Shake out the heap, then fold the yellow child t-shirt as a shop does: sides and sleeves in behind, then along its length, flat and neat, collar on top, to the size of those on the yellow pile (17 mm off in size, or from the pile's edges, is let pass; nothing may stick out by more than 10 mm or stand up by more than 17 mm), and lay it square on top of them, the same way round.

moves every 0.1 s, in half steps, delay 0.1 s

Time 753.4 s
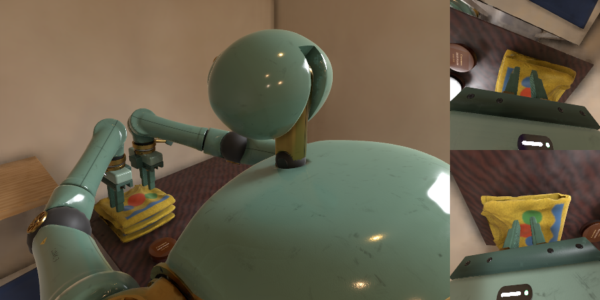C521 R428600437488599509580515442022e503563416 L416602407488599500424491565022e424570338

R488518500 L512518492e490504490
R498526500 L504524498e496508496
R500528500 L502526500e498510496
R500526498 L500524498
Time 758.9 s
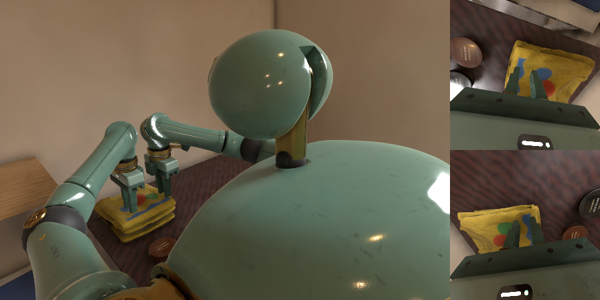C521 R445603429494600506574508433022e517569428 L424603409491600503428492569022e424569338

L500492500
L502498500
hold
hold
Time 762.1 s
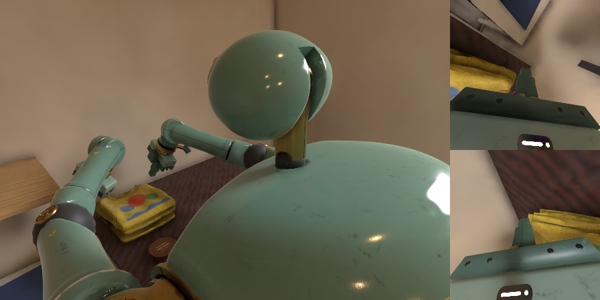C521 R424603466446580526553557436000e520579429 L383603423441578520426438525000e427570340

R498526500 L498526500500500502500
R500526500 L500528500
R500528500 L502526502
R500524500 L500524500
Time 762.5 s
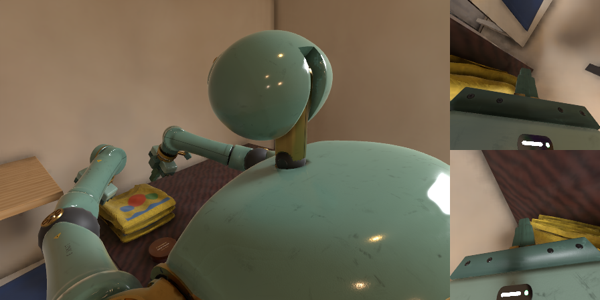C521 R424609466445579527552558437000e521582428 L383608423440578520427437525000e428572341

R500514498 L498516498
hold
hold
hold
hold
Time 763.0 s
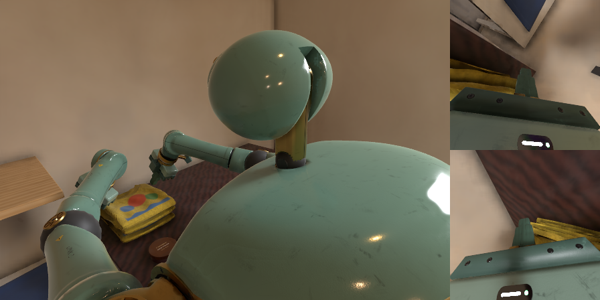C521 R424612466445579527552558437000e521583428 L382611423440578520427437525000e428574341

R498500496 L504498502500502500500
R496498494 L506498504500506498500
R494498492 L506498506500508498500
R494498494 L504498506500508498500
R494498492 L506498506500508498500
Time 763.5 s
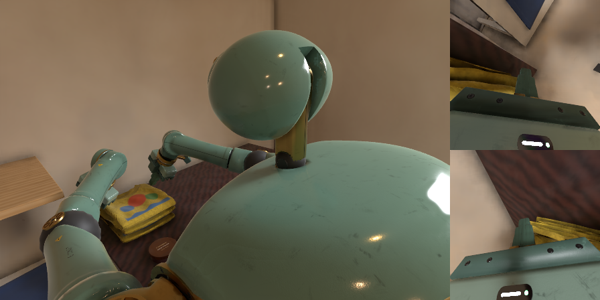C521 R423612465445579527552558437000e520583427 L383611424441578522427438528000e428574341

R496498492 L508498506500508498500
R496498492 L506500504500508500500
R494500492 L506500506500508500500
R494498494 L506498506500508498500
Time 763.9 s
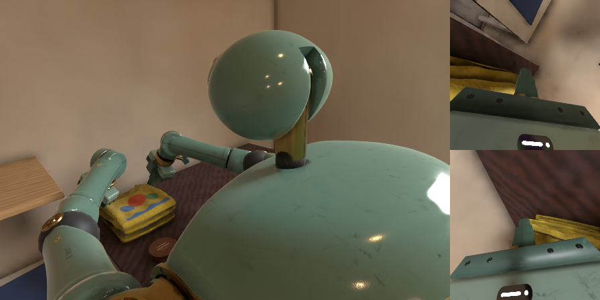C521 R422612464445579527552558437000e519583426 L384611426444579525428438532000e427574340

R494498494 L506498506500508498500
R496498494 L506498504500508498500
R496498492 L506498504498508498500
hold
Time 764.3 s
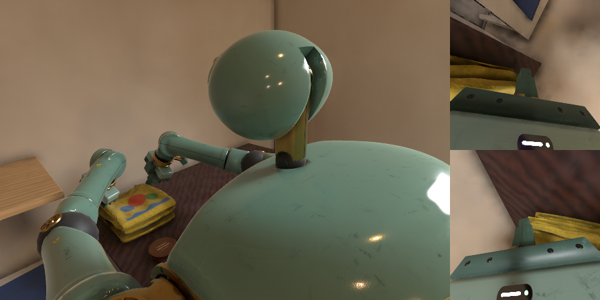C521 R420612463445579527552558437000e518583426 L385611427446579528429439536000e427574340

L502498502500502500500
hold
hold
hold
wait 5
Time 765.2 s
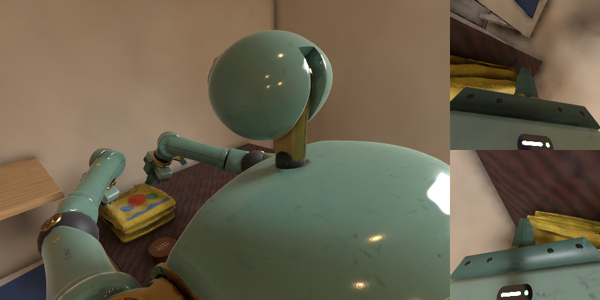C521 R420612462445579527552558437000e518583426 L386611428447580529430440538000e427574340

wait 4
R504496502 L500494494500494502500
R508490504 L498490492502488502500
R510488506 L498488490502486502500
R510488506 L498490490500486502500
R512494506 L496494488500486502500
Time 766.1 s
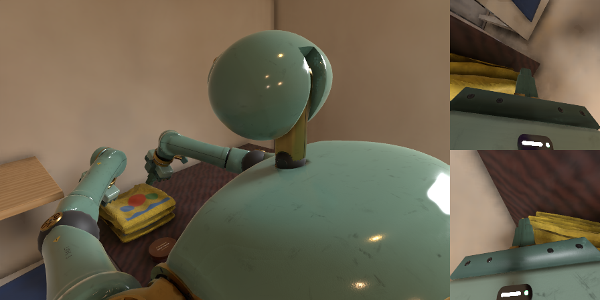C521 R421610463445579527552558437000e519583426 L385610426445579526428439533000e427573341

R514498506 L494498486500486502500
R514502508 L492502484500486504500
R512504508 L494504486502486502500
R508508504 L498508490
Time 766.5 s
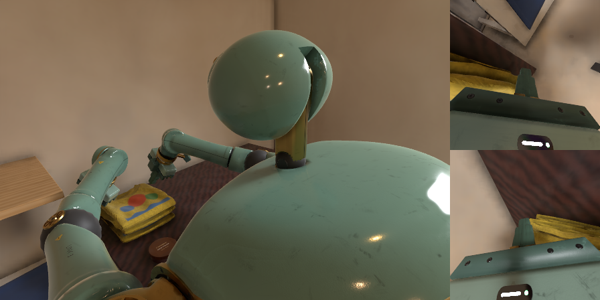C521 R424610465445579527552558437000e521583428 L384610424441578520426437526000e428573341

R504514500 L500512494500498500500
R502516498 L502514498
R502516498 L504514500500504500500
R498508496
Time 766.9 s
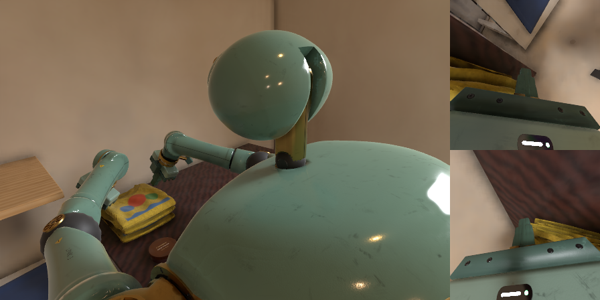C521 R425613466445579527552558437000e522585428 L383612422440578519426437523000e428575341

R496502494 L504502500500504502500
R496498492 L504498504
R496498494 L506498504500504500500
R494498494 L506498504
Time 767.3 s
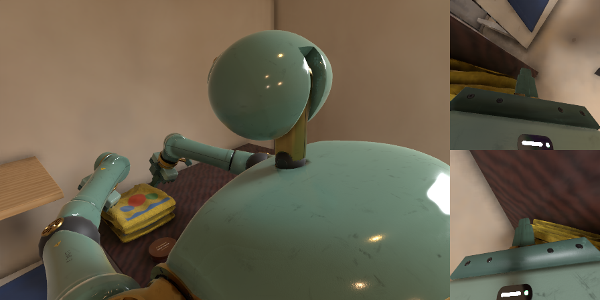C521 R424614465445579527552558437000e522585427 L384613423440577520427437525000e428576340

R494498494 L504498504500504500500
R496498492 L504498504500504500500
R496496494 L506496504500504500500
R496494494 L506496502500504500500
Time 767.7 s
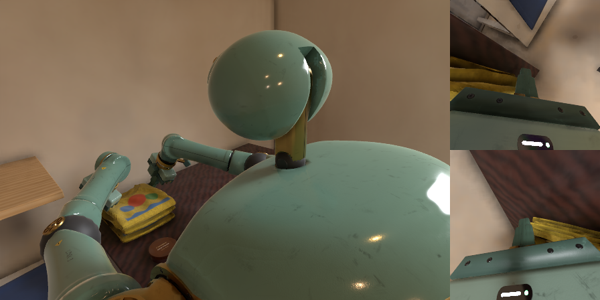C521 R423614464445579527552558437000e521585427 L385613424441577522427437527000e428576340

R498492496 L504494502500504498500
R498492496 L502494502500504498500
R498490496 L502492504500506498500
R498490496 L504492502
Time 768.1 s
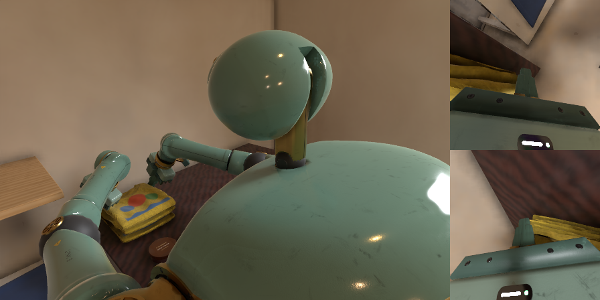C521 R422613463445579527552558437000e520584426 L386612425442578523427438529000e428575340

R498490496 L504492502500504498500
R498494496 L504494502500504500500
R498498496 L504496502500504500500
R498498496 L504498502500504500500
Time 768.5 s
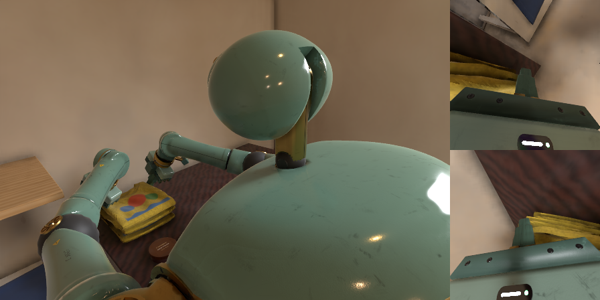C521 R421611462445579527552558437000e519584426 L386611426443579525428438532000e427575340

R498498496 L504498502
R498498496 L504498502500504500500
R498498496 L504498504
hold
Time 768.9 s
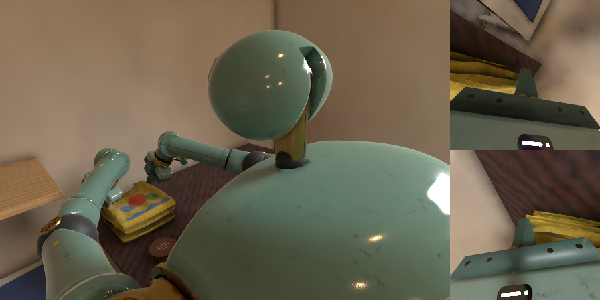C521 R421611462445579527552558437000e519584426 L387611426444579526429438533000e427575340

R500498498
hold
hold
R506498504 L498498492500496500500
R514498508 L494498486500490502500
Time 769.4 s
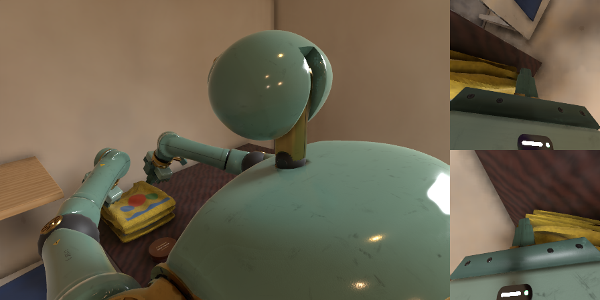C521 R420611461445579527552558437000e518583426 L387611427444579527429438534000e427575340

R516500510 L492498484500488502500
R516500510 L494498484500486502500
R516498510 L492498484500486502500
R518498508 L496500484500488502500
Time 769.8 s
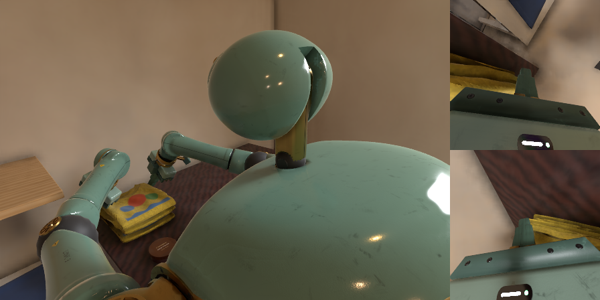C521 R424611464445579527552558437000e521584427 L386611423441578522427437527000e427575340

R522500493496500496500 L509500478500492500500
R529504477492498492500 L523502469500496498500e475514473
R533504467492496490500 L529502463500498496500
R533504465492496490500 L533502463
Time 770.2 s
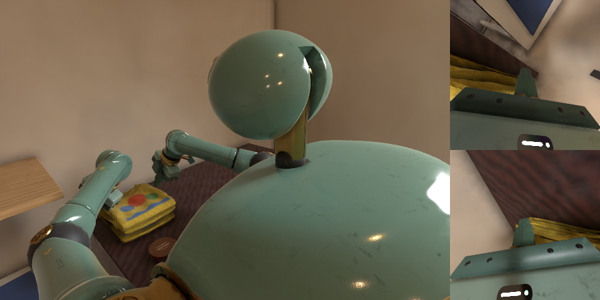C521 R429612461448582524554554436000e524585429 L388611418440578519426437523000e424577337

R535504467492498490500 L533504465498498496500
R531506469492498490500 L531504469
R522508479 L524506479498498498500
R508508488 L514510492
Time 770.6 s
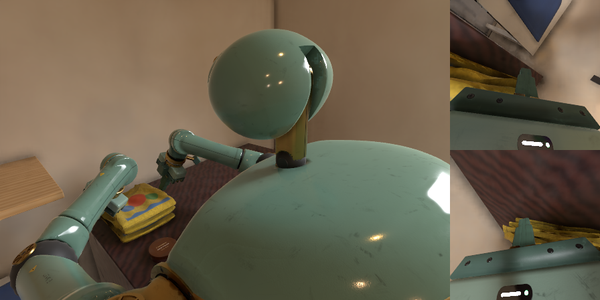C521 R435613455452586519559547434000e529587431 L395612412442579518424439523000e420582331

R500506494 L508508500
R496502494 L506502504500504500500
R496498492
R496496492 L504498502500504500500
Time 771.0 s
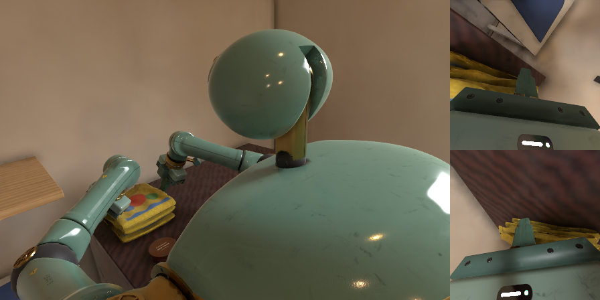C521 R435614454453586518559546434000e529588431 L396614412442579518424439524000e420583331

R496498494 L506498504500504500500
R494498494 L506496506500504500500
R494498494 L506496504500504500500
R496498494 L504498502
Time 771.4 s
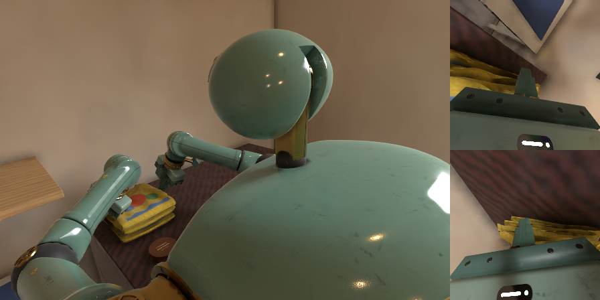C521 R434614453453586518559546434000e528588430 L397613413443580520425439526000e421583331

R498496494 L504496502500504498500
R498492496 L504494504500506498500
R498490496 L504492502
R498490496 L502492502500504498500
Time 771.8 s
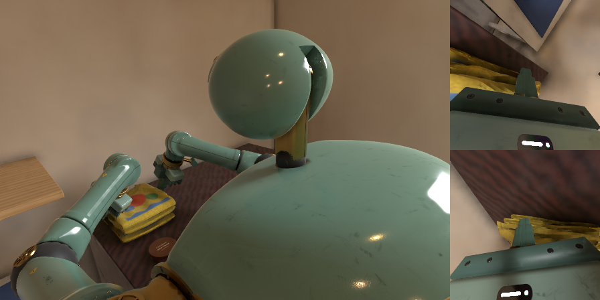C521 R433614452453586518559546434000e527588430 L398613414444580521425440528000e420583331

R498492496 L502492502498504498500
R498492496 L502492502498506498500
R498494496 L506496504
R498496496 L504496504502504500500
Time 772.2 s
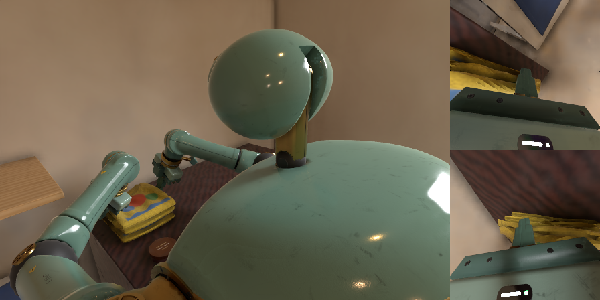C521 R432612451453586518559546434000e527587430 L398611414446581523425441532000e420582331

R498498496 L504498502
R496498496 L504498502500504500500
R496498496
R498498496 L504498502500502500500
